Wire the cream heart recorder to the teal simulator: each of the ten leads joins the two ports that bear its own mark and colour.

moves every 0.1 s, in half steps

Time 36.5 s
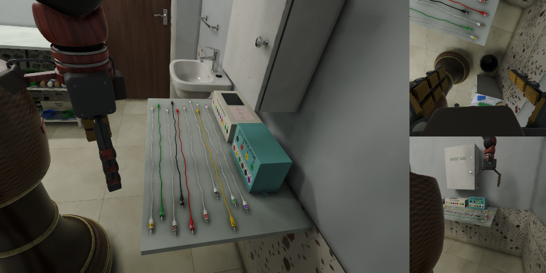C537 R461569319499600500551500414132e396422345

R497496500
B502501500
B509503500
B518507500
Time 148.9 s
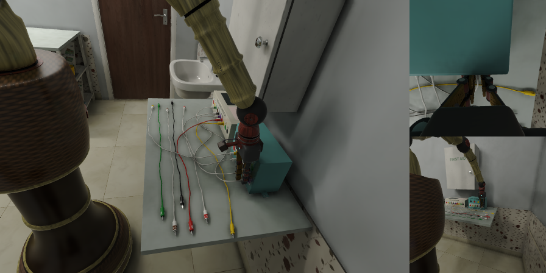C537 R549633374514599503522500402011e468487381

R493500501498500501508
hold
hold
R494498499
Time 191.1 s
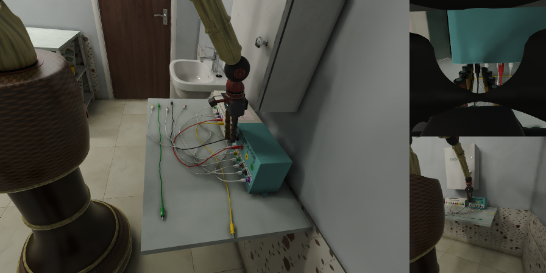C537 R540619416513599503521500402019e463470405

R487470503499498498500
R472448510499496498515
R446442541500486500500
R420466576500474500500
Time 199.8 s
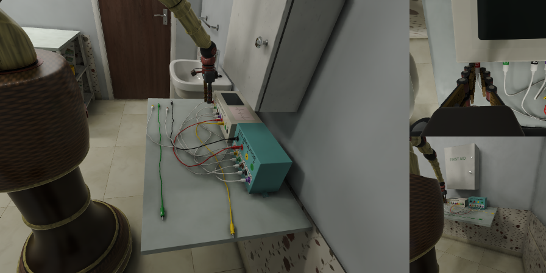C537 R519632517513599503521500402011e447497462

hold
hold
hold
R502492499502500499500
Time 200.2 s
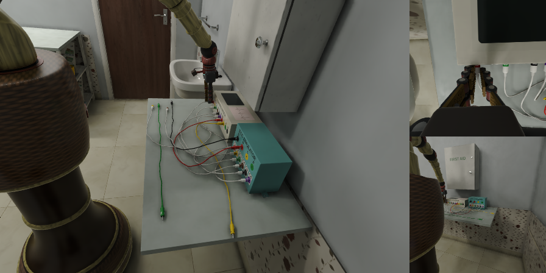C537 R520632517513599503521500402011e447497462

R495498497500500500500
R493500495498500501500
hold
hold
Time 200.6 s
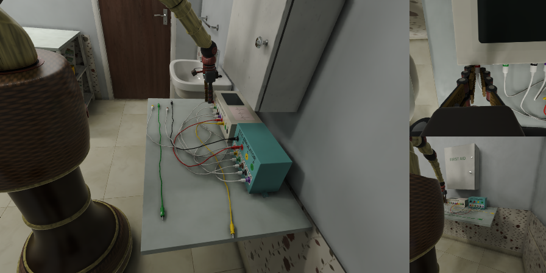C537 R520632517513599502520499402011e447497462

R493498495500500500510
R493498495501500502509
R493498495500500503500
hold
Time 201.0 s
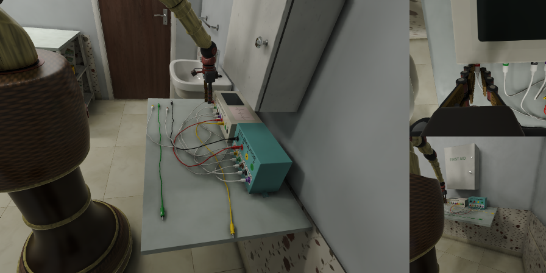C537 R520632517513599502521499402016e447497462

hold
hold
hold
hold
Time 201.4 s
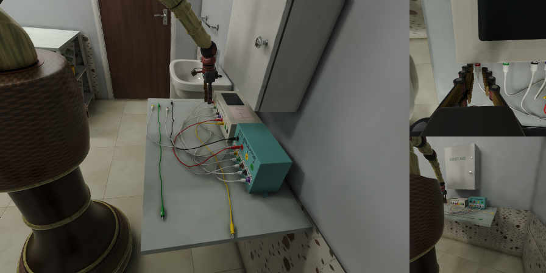C537 R520632517513599502521499402020e447497462

R491474495500498500500
R478454495500492500515
R447444502502466499500
R416460504502438499500
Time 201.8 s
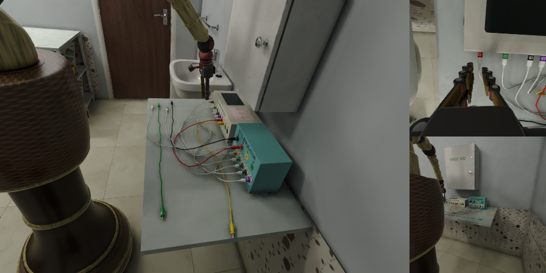C537 R513625517512599504535500406020e445488462

R397478509500418500500
R394494512500410500500
R394506512500408500500
R394512512500408500500
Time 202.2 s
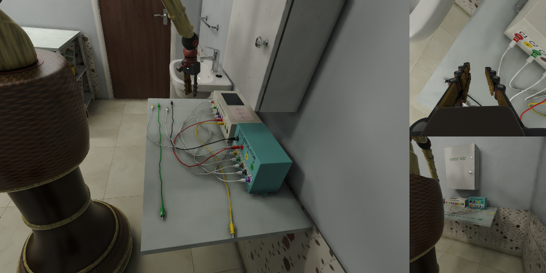C537 R492624520508599511582499443035e437477463

R395512511500408500500
R398514511501412502500
R411512508501422502500
R425510507501436502500
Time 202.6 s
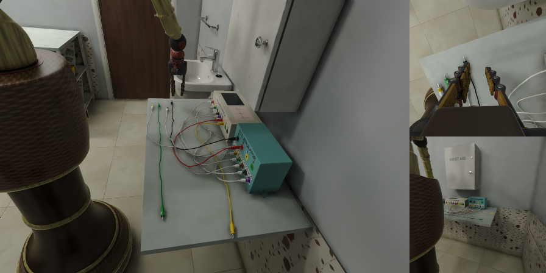C537 R474627522502599514600499492035e431474466

R446506503500452500500
R464502503500468500500
R480500501501482502500
hold
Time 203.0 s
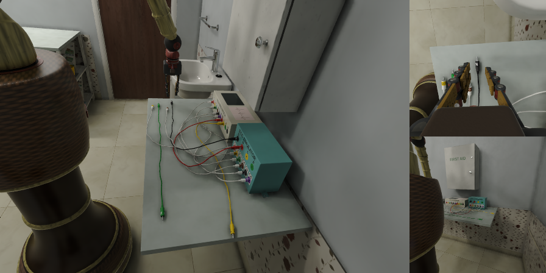C537 R466629523498599514598499518035e428474467

hold
hold
R501506494500502500485
R501520492
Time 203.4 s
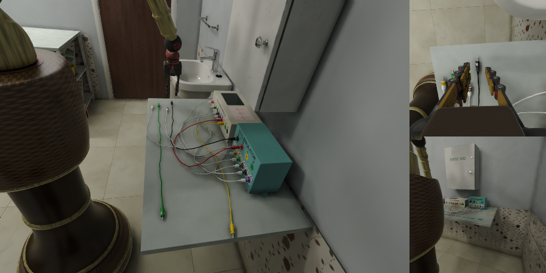C537 R466629523498599514598500518035e428474467

R501534489
R501538489
R501538489500500500500
R500534490
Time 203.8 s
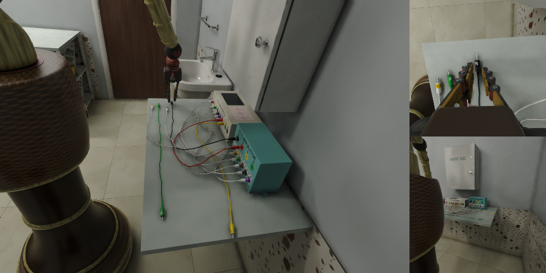C537 R466638521497599514598500518020e430481468

R501524494
R499518496
R499512498
R497510497
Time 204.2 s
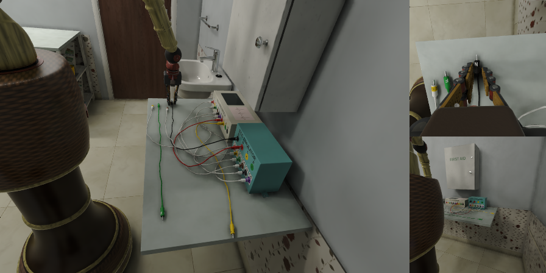C537 R466643521497599514598500518020e431485469

hold
R500500497
R500500497500500500481
hold
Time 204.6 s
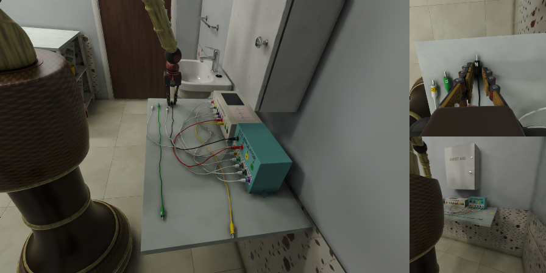C537 R466643521497599513598500518020e431486469

hold
hold
hold
hold
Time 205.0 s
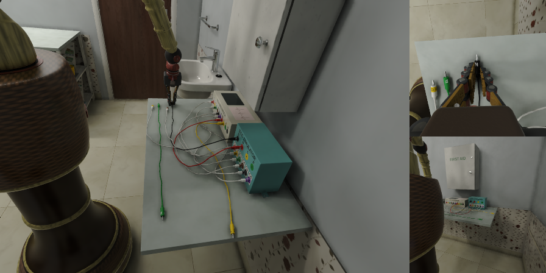C537 R466643521497599513598500518011e431486469

hold
hold
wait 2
R502470490
R508442478502506499500
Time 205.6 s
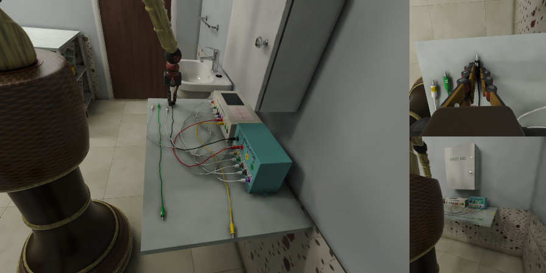C537 R466642520497599513598500518011e431485468

R527416454502520499500
R544414428498536501500
R568428406498550501500
R581452393498560501500
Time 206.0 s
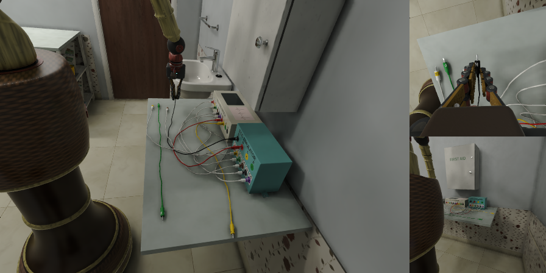C537 R475626508501599514600499496011e433469459

R586478384498566501500
R589490384498570501500
R589496381498570501500
R588498380499570498500
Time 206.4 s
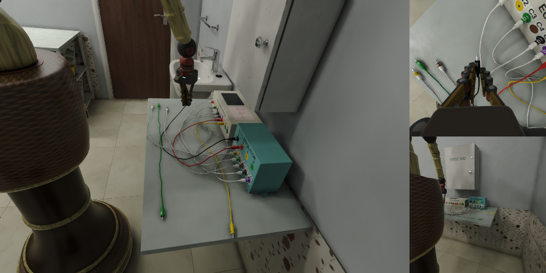C537 R492624486506599513587501451011e442466446

R586500378499570498500
R586500378499570498500
R586500381497570500500
R586500386497566500500
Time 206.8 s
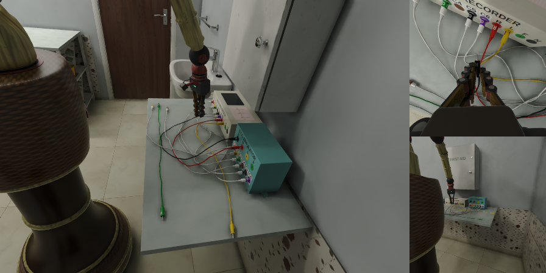C537 R509624462511599508555501417011e451467433

R577504401499558498500
R566508420499548498500
R552514447499532498500
R541522472499520498500
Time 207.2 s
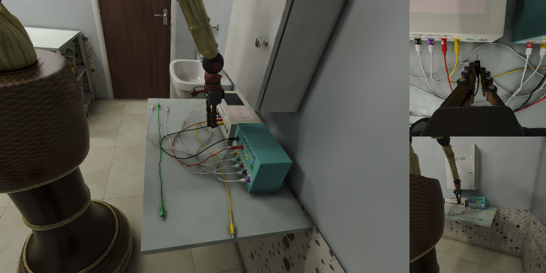C537 R523627446513599504525500403011e457471424

R531526490
R523526499
R514514501
hold
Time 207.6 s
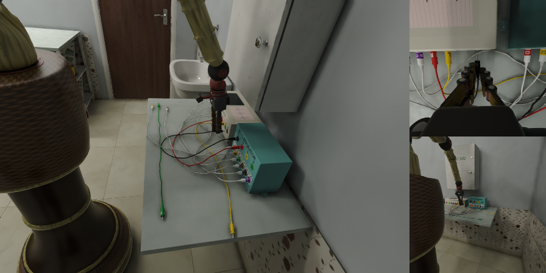C537 R529632445513599503521500402011e460478424

hold
hold
hold
R497498500
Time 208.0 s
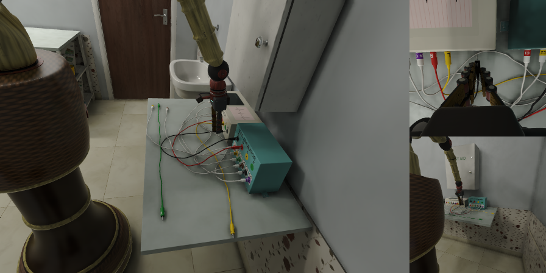C537 R529632445514599503521500402011e460478424

hold
R496498501
hold
hold
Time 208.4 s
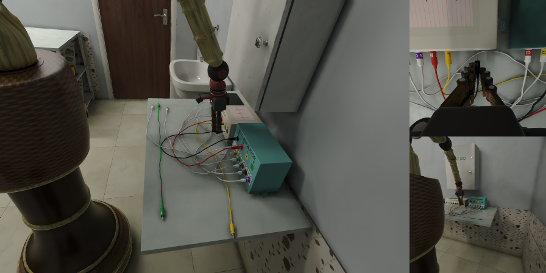C537 R528632445514599503521500402011e460478424

hold
R500496500
R504498502500502500500
R508498504
R508496504
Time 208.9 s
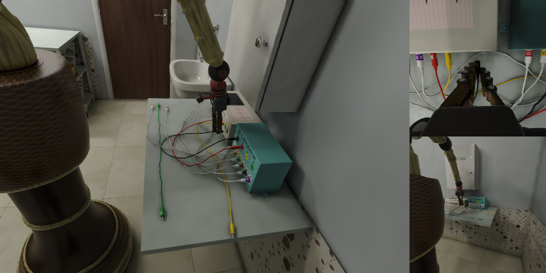C537 R529632446513599503520500402011e460479424

R510494502
R508496501
R508496501
R507496502
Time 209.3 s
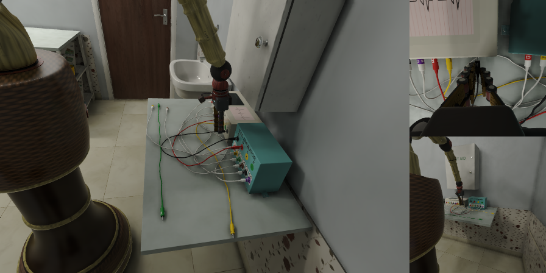C537 R531632446513599503520500402011e461480424

R511494504
R513494503
R515494503502500496500
R514492504
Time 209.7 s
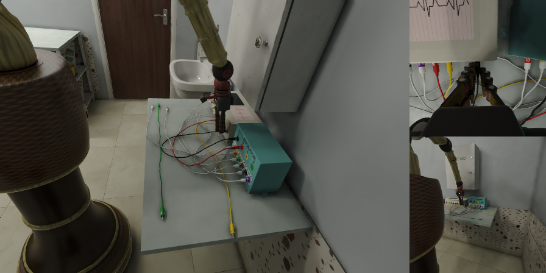C537 R533632446513599502520500402011e462481424

R514490504
R517488505
R519486505502498493500
R521484506
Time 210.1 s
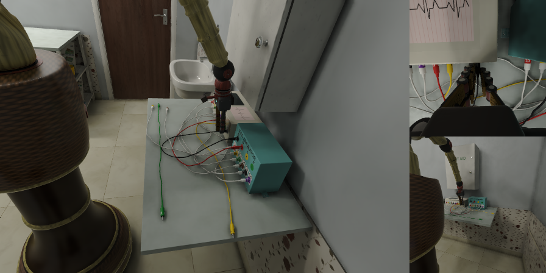C537 R533632447513599503520500402011e462481424

R521484506
R515486506502500493500
hold
hold
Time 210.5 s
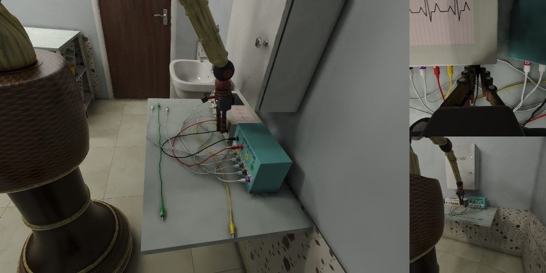C537 R534632447514599503521500402011e462481424

R504492502500500497500
R493498498500500500500
R490500498
hold
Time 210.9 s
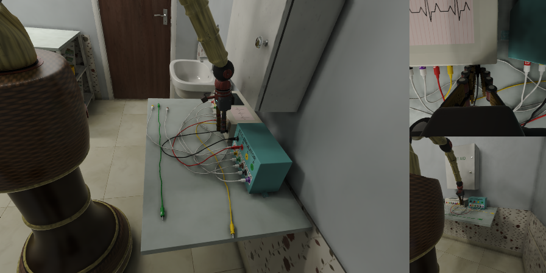C537 R534632447514599503521500402011e462481424

R490500498500500503500
hold
hold
hold
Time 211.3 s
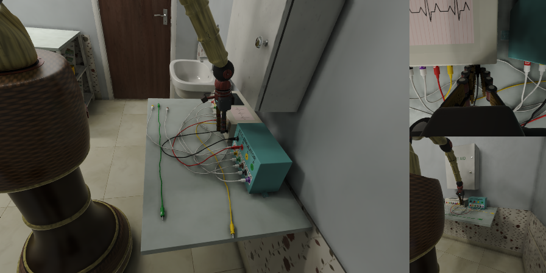C537 R534632447514599503520500402011e462480424

R497496500500500500500
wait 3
R497496500500500500510
R497496500500500500509
hold
hold
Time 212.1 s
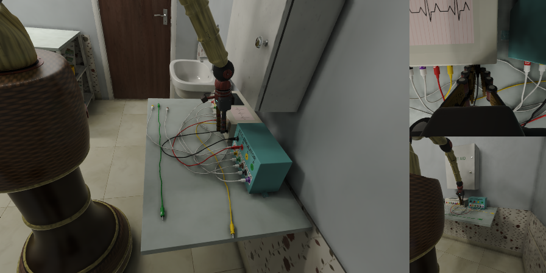C537 R534632447514599503520500402013e462481424

hold
R497496500
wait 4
R499494498498500501500
hold
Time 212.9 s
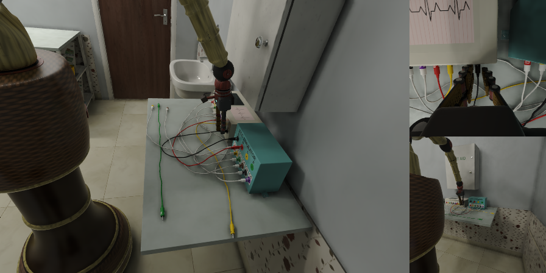C537 R534632447514599503520500402020e462481424

hold
hold
R486476499500498500500
R471456503500494500515
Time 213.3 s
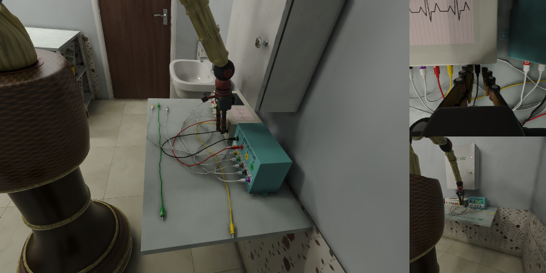C537 R534631447513599502521500402020e461480424

R445448524500476500500
R419462553500458500500
R403480574500442500500
R399494582500436500500
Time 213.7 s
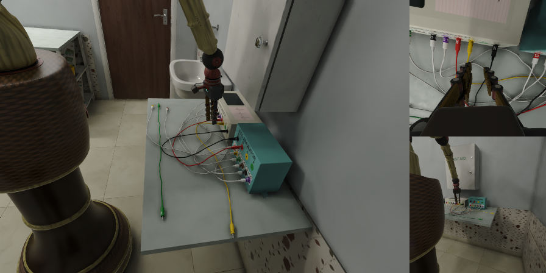C537 R519623455513599506545500410032e454468429

R398504583498434501500
R398506583500434500500
R398508583501434502500
R399508582501434502500
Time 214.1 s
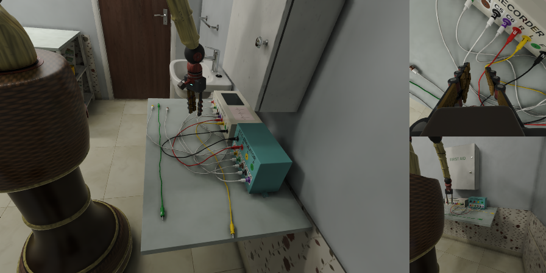C537 R499625472509599510579499439035e446465438

R399510582501434502500
R399508582501434502500
R399508579501436502500
R404506578501438502500
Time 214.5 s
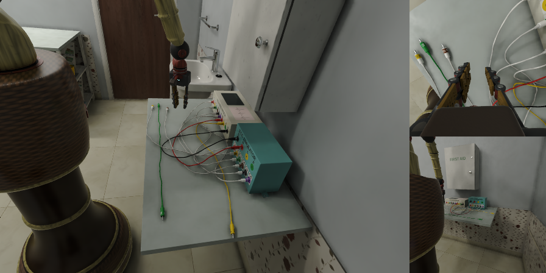C537 R479627488503599513598499480035e437466449

R416506568501446502500
R429506555501454502500
R448504540503466500500
R465500526503476500500
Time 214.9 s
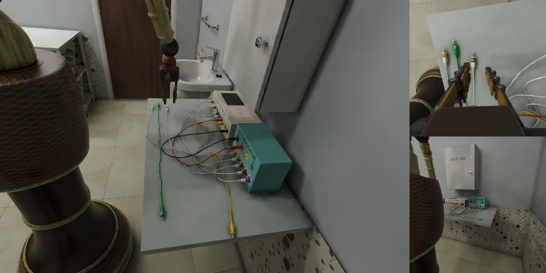C537 R465629501499599513599499513035e430467456

R482498512501488502500
hold
R502496499501500502500
hold
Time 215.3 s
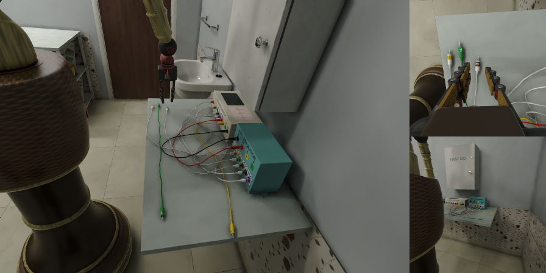C537 R462629502498599513598500518035e429468457

R500496497
hold
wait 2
R499496496
hold
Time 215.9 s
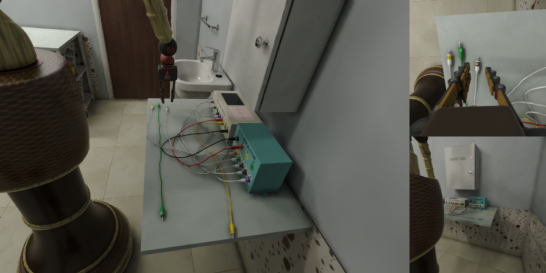C537 R463629502498599513598500518035e429468457

hold
hold
R499508496500504500485
R498520491500508500500
R496534488500514500500
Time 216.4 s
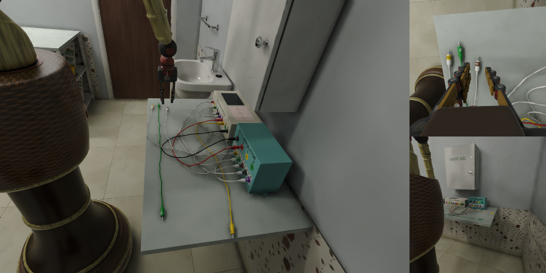C537 R462631502498599513599500516035e429469458

R496538488500516500500
R495538491502514499500
R498534494502508499500
R498526494
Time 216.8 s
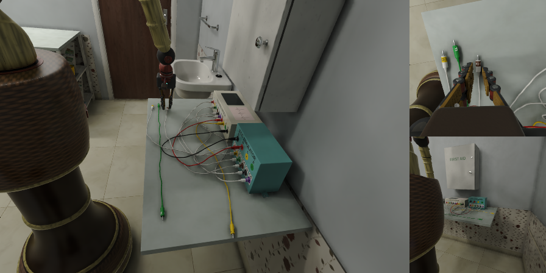C537 R462639500499599514600500507020e430476459

R499520496500502500500
R499514496
R500510500
R499504498
